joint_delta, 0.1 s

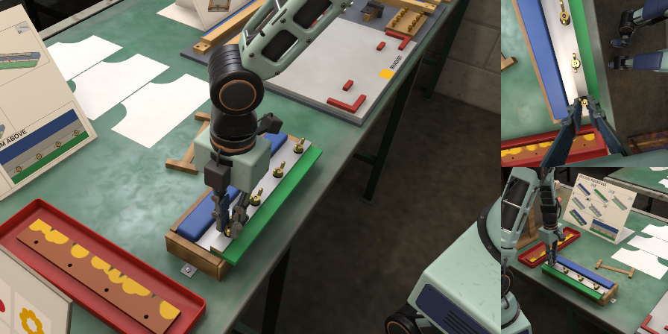R joints -14 31 27 116 -22 37 126, 377 257 913, 0 0 -100, -94 -34 0, 14. Torso joints 385. Base. Camera 11 571 1520, 51 -49 -70, -65 -75 5

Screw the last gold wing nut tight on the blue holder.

R463492456499537494676530 B500500500
